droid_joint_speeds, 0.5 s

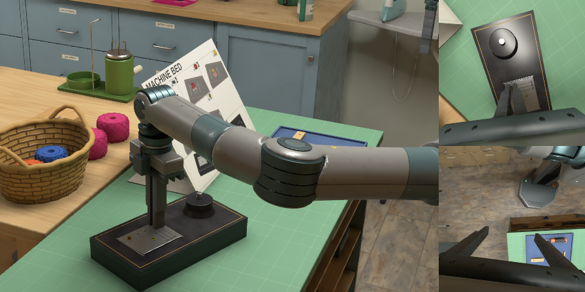R joints 150 62 -106 121 -46 108 -118, 364 -337 295, 0 0 -100, 0 100 0, 128. L joints 113 62 -111 81 -80 91 -90, 618 536 67, 0 0 -100, -95 30 0, 8. Torso joints 599. Base. Camera -193 1541 843, 50 -76 -42, -83 -56 3

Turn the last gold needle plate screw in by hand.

[0.00, 0.00, 0.00, 0.00, 0.00, 0.00, 0.00, 0.00, -0.08, 0.01, 0.11, -0.01, -0.04, 0.05, -2.04, 1.00, 0.002, 0.000, 0.000, 0.000]
